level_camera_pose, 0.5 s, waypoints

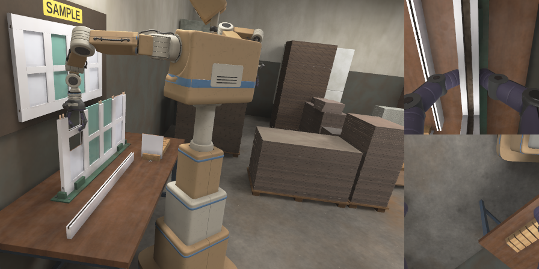R 336 160 1714, 0 100 0, -79 0 -62, 126, tips 0 -74 146, 0 74 147. L -576 420 1210, 3 100 -2, -100 3 7, 11, tips 0 13 145, 0 -15 146. Base. Camera 1453, 3 30 95, 99 -11 0
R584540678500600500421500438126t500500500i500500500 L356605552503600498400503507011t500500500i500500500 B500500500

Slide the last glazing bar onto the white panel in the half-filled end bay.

L356622552503600499400503507000t500472482i500545468
